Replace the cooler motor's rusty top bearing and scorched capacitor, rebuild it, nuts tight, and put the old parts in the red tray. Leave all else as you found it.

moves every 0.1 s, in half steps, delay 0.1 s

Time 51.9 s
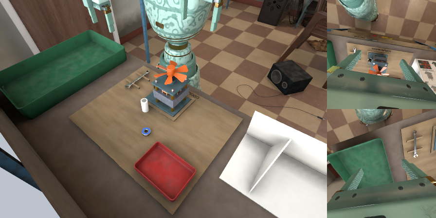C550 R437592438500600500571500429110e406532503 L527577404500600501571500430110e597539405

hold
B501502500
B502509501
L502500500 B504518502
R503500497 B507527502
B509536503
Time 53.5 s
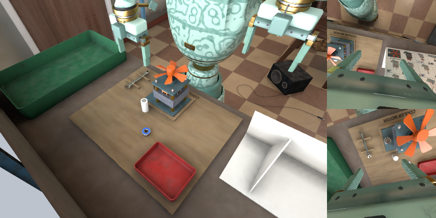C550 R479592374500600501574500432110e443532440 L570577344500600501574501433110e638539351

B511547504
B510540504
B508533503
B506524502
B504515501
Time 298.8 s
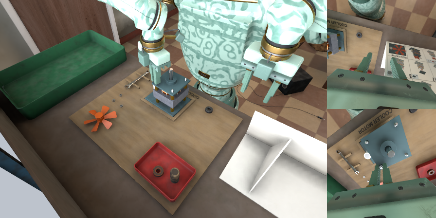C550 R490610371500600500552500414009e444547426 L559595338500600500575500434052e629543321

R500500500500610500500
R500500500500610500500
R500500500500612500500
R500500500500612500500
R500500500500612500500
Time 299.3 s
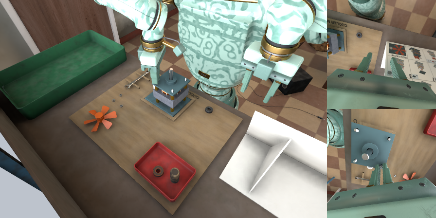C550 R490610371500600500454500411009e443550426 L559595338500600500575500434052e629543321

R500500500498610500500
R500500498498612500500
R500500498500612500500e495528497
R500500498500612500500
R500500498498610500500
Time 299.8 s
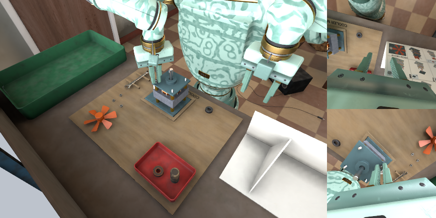C550 R490610371500600501400500504009e442556425 L559595338500600500575500434052e629543321

R500500498498610500500
R500500498500612500500
R498500498500612500500
R498500498498612500500
R498500498498612500500
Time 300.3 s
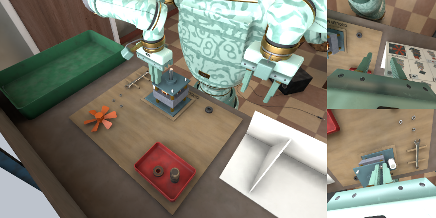C550 R490610371500600500443500582009e442562424 L559595338500600500575500434052e629543321

R498500498500610500500e503532493
R498500500500610500500
R498500500500612500500
R498500500500612500500
R498500500500612500500
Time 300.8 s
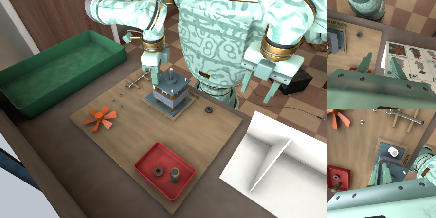C550 R491610371500600500541500591009e442570423 L559595338500600501575500434052e629543321

R498500500500612500500
R498500500500604500500
R498500500500564500500
R498500500500524500500
hold
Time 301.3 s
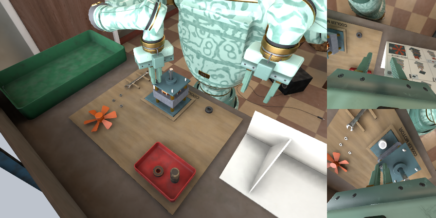C550 R490610371500600500594500533009e443576422 L559595338500600500575500434052e629543321

hold
R500500500500500500500
hold
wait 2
R500500500500500500500
hold
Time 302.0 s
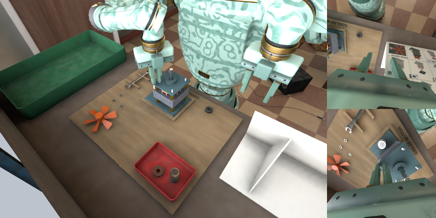C550 R490610371500600500595500532009e443576422 L559595338500600500575500434052e629543321

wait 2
R500500500500500500510
R500500500500500500509
hold
R500498502500468502500
R500498502500420502500
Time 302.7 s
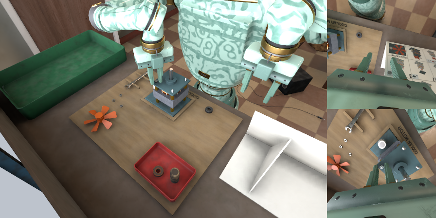C550 R490610371500600500594500534018e443575422 L559595338500600501575500434052e629543321

R500498502500390500500
R500500502500382500500
R500500502500382500500
R500498500500382500500
R500498500500384500500
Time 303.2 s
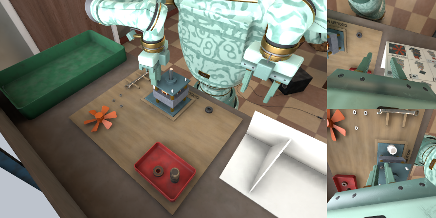C550 R490610371500600500521500598018e442566423 L559595338500600501575500434052e629543321

R500498500500384500500
R500498502500382500500e499478504
R500498502500382500500
R500500502500382500500
R500498500500382500500
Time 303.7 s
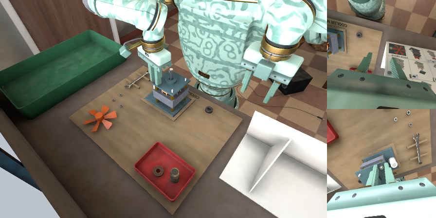C550 R490610371500600500416500555018e442559424 L559595338500600501575500434052e629543321

R502498500500382500500
R502498500500384500500
R500500500500384500500
R500500502500382500500
R500498502500382500500
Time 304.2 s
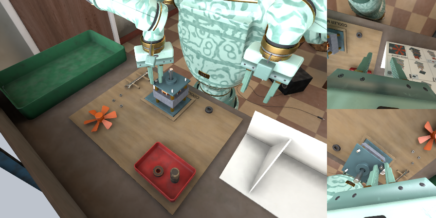C550 R490610371500600500413500451018e443552425 L559595338500600501575500434052e629543321

R500498500500382500500
R500500500500382500500
R500498500500382500500
R500498502500382500500
R500498502500384500500
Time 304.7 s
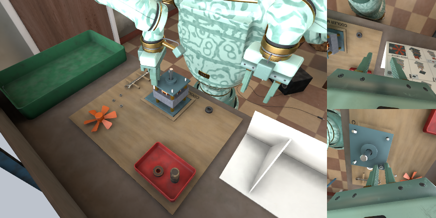C550 R490610371500600500492500400018e444547426 L559595338500600501575500434052e629543321

R502500502500384500500
R500500500500382500500
R500498500502412500500
R500498500500460500500
hold
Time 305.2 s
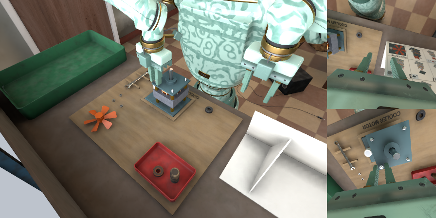C550 R490610371500600500575500434018e445544426 L559595338500600500575500434052e629543321

R500500502500500500500
R500500502500500500482
hold
hold
hold
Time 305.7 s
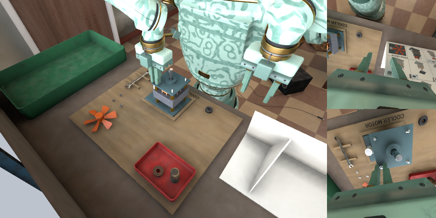C550 R490610371500600500576500435009e445544426 L559595338500600501575500434052e629543321

hold
R500498502500530500500
R500498502500578500500e496514499
R500498502500608500500
R502498500500616500500
R502498500500618500500
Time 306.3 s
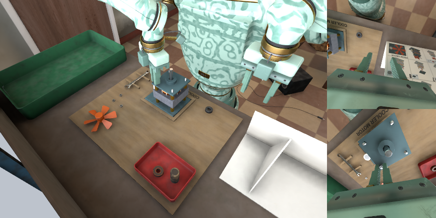C550 R490610371500600500527500404009e444547426 L559595338500600501575500434052e629543321

R502498500500618500500
R502498500500618500500
R502498500498618500500
R502498500498618500500
R502498498498616500500e495524497
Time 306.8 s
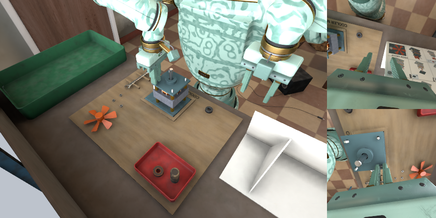C550 R490610371500600501427500432009e443551425 L559595338500600500575500434052e629543321

R500498498498616500500
R500498498498618500500
R500498498498618500500
R500498498498618500500
R500498498498618500500
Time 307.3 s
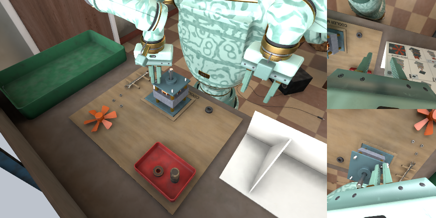C550 R490610372500600501405500533009e442557425 L559595338500600500575500434052e629543321

R500498498498618500500
R498498498498618500500e499532496
R498498498500618500500
R498496498500618500500
R498496498500618500500
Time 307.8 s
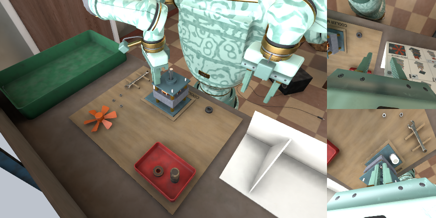C550 R491610371500600501496499600009e442565424 L559595338500600501575500434052e629543321

R498496498498618500500
R498496500498618500500
R498496500500618500500
R498496500500618500500
R498496500500588500500
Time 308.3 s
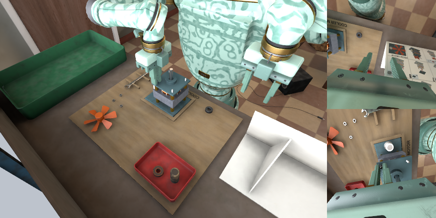C550 R490610371500600500581500559009e443573422 L559595338500600501575500434052e629543321

R498496500500540500500
R498496502500510500500
hold
R500500502500500500500
hold
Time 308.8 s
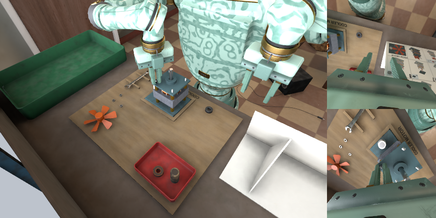C550 R490610371500600500595500532009e443574422 L559595338500600501575500434052e629543321

hold
hold
hold
R500500502500500500500
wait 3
R500500502500500500510
R500500502500500500509
R500498500
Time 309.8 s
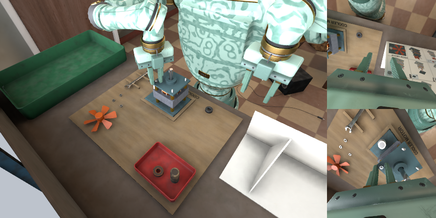C550 R490610371500600500595500532018e443574422 L559595338500600501575500434052e629543321

hold
R500498500500484500500
R500498502500440500500
R500496502500402502500
R500496502500386502500
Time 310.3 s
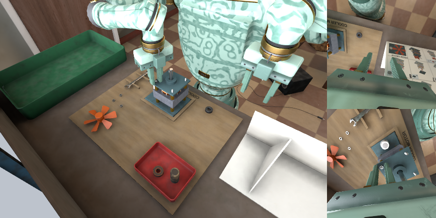C550 R490610371500600500567500574018e442571423 L559595338500600500575500434052e629543321

R500498500500382500500
R498500500500382500500
R498500500500382500500
R500498502500382500500
R502498502500382500500
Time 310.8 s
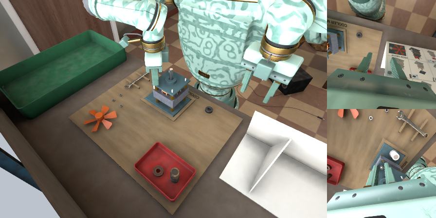C550 R490610371500600500465500594018e442562424 L559595338500600501575500434052e629543321

R502498500500384500500
R500498500500382500500
R500498500500382500500e501482504
R500498502500384500500
R500500502500382500500
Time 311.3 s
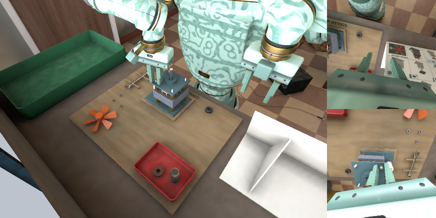C550 R490610371500600500401500513018e442555425 L559595338500600501575500434052e629543321

R500500500500382500500
R500498500500382500500
R500498500500382500500
R502498502500382500500
R502498502500382500500
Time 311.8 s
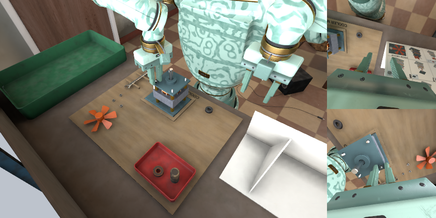C550 R490610371500600500435500424018e443549426 L559595338500600501575500434052e629543321

R500500502500382500500
R500500500500384500500
R500498500500384500500
R500498502500382500500
R500500502500382500500
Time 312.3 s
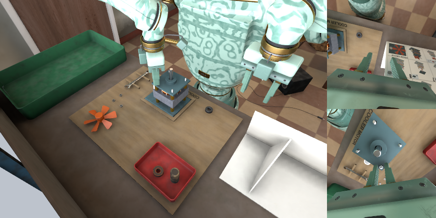C550 R490610371500600500547500412018e444545426 L559595338500600501575500434052e629543321

R500498500500398500500
R500498500500440500500
hold
hold
R500500502500500500482
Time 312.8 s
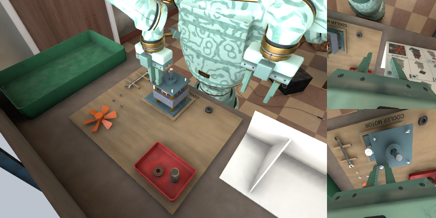C550 R490610371500600500576500435018e445543426 L559595338500600501575500434052e629543321

hold
hold
hold
R500500500500502500500
R500500500500536500500
R500500500500582500500
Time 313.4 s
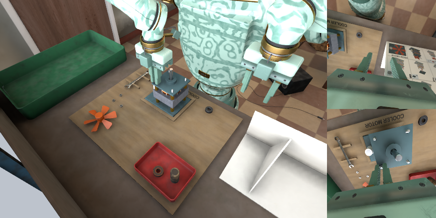C550 R490610371500600500569500428009e445544426 L559595338500600500575500434052e629543321

R500500500500610500500e495518497
R500500500500616500500
R500500500500618500500
R502500500500618500500
R502500500498618500500
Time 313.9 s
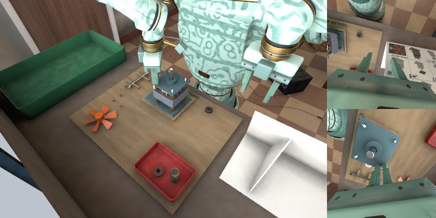C550 R490610371500600501471501404009e444548426 L559595338500600500575500434052e629543321

R502500500498618500500
R500500500500618500500
R500500500500616500500
R500500498498616500500
R500500498498618500500e495528497
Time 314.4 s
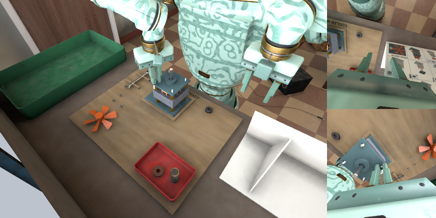C550 R490610371500600501400500492009e443552425 L559595338500600500575500434052e629543321

R500500498498618500500
R500500498498618500500
R500500498498618500500
R500500498498618500500
R500500498500618500500
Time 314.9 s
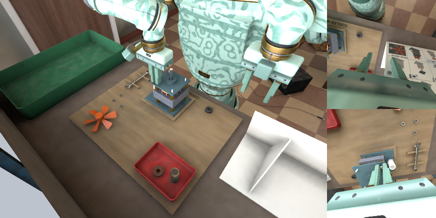C550 R490610371500600500438500579009e442559424 L559595338500600500575500434052e629543321

R498500498500618500500
R498500498500618500500
R498500500498618500500e501534496
R498500500498618500500
R498500500500618500500
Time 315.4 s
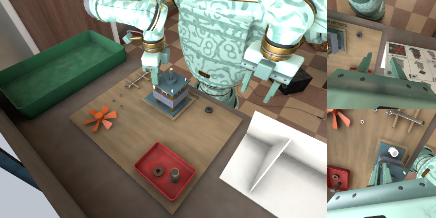C550 R490610371500600500551500586009e442567423 L559595338500600501575500434052e629543321

R498500500500616500500
R498500500500616500500
R498500500500584500500
R498500500500536500500
R498500500500508500500
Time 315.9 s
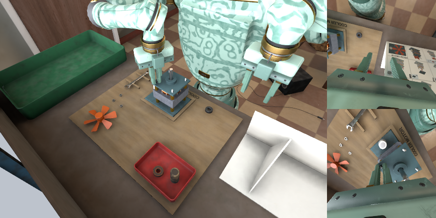C550 R490610371500600500594500533009e443573422 L559595338500600501575500434052e629543321

hold
R500500500500500500500
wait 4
R500500500500500500500
hold
hold
hold
R500500500500500500510
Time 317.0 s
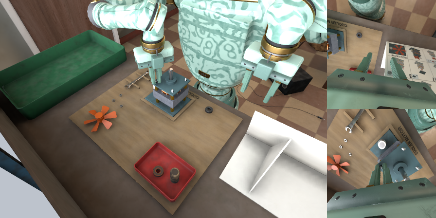C550 R490610371500600500595500532009e443573422 L559595338500600500575500434052e629543321

R500500500500500500509
hold
hold
R500498502500480500500
R500498502500436500500
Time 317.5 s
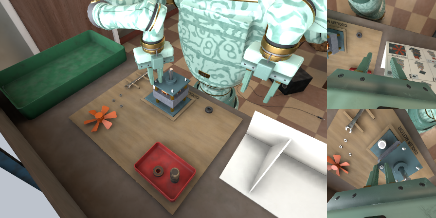C550 R490610371500600501593500537018e443573422 L559595338500600501575500434052e629543321

R500498502500398500500
R500500502500384500500
R500500500500382500500
R500498500498382500500
R500498500498384500500
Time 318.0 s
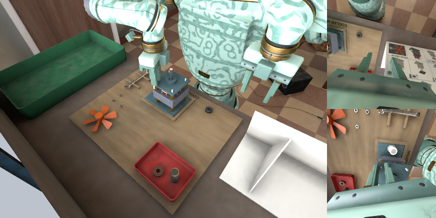C550 R490610371500600500516500599018e442564424 L559595338500600501575500434052e629543321

R500498502500384500500
R500498502500382500500
R500498502500382500500
R500498502500382500500
R500500500500382500500
